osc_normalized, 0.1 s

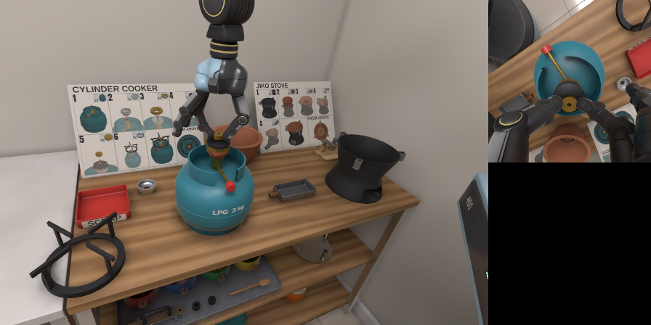R 700 1 270, 0 0 -100, 93 37 0, 20, tips 0 -23 175, 30 96 176, 0 20 177, -30 97 176. Camera 363 493 552, 39 -76 -52, -85 -52 11

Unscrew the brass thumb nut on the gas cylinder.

[0.000, 0.000, 0.000, -0.003, -0.001, 0.277, 0.93, 0.000, 0.000, 0.000, 0.000, 0.000, 0.000, 0.000, 0.000, 0.000, 0.000, 0.000, 0.000]
